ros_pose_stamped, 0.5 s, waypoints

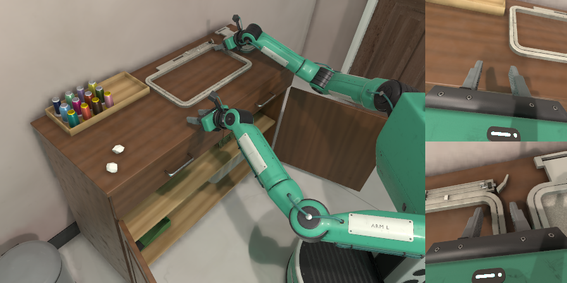R 585 -892 822, 56 -57 -60, -71 -71 1, 48. L 721 -343 852, 62 -63 -47, -72 -70 -1, 48. Camera 765 570 1652, -9 -70 -71, -100 6 6
right_pose: {position: {x: 0.5851, y: -0.8915, z: 0.8224}, orientation: {x: 0.827, y: -0.340, z: 0.412, w: 0.176}}
right_gripper: {position: 0.0483}
left_pose: {position: {x: 0.7205, y: -0.3433, z: 0.8521}, orientation: {x: 0.789, y: -0.336, z: 0.475, w: 0.196}}
left_gripper: {position: 0.0481}

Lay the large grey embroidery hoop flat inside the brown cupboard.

right_pose: {position: {x: 0.5847, y: -0.8915, z: 0.8133}, orientation: {x: 0.827, y: -0.340, z: 0.412, w: 0.176}}
